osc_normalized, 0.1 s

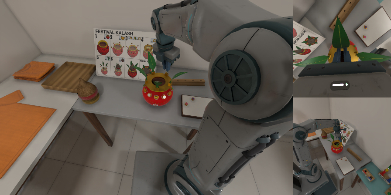R 488 88 209, 18 -17 -97, -68 -73 0, 9. Base. Camera 0 155 558, 64 4 -77, 6 -100 0

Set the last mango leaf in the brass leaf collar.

[0.006, 0.001, -0.013, 0.000, 0.000, 0.000, 1.00, 0.000, 0.000, 0.000]
